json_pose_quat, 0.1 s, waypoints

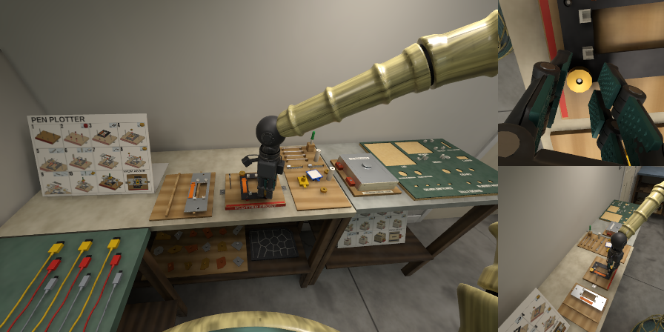R 604 -91 62, 0 0 -100, 94 -35 0, 30. Base. Head -3 39. Camera 136 -6 549, 78 -4 -63, -5 -100 0
{"arm": {"position": [0.604, -0.091, 0.062], "rotation": [0.001, 0.822, 0.569, 0.001], "gripper": 0.030}, "base": [0.000, 0.000, 0.000], "head": [-0.050, 0.679]}

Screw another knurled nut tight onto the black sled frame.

{"arm": {"position": [0.603, -0.090, 0.062], "rotation": [0.001, 0.817, 0.577, 0.001]}, "base": [0.000, 0.000, -0.001], "head": [-0.043, 0.689]}
